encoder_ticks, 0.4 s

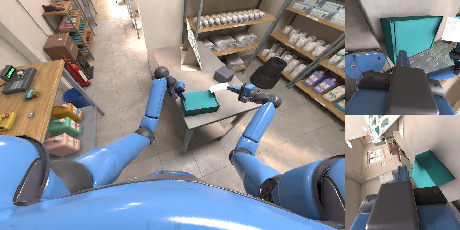R joints 31 24 95 67 -85 36, 646 -319 163, 71 64 -30, -25 -16 -95, 0. L joints -15 34 94 34 -109 34, 587 -42 120, 8 -57 -82, 1 -82 57, 0. Torso joints 557. Base. Camera 100 4 669, 54 3 -84, 6 -100 0
2402,2322,3134,2806,1086,2456,0,1877,2432,3113,2432,809,2430,0,557,0,0,2048

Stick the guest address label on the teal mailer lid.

2203,2139,3436,2351,1309,2861,0,1858,2466,3091,2379,839,2456,0,557,0,0,2048
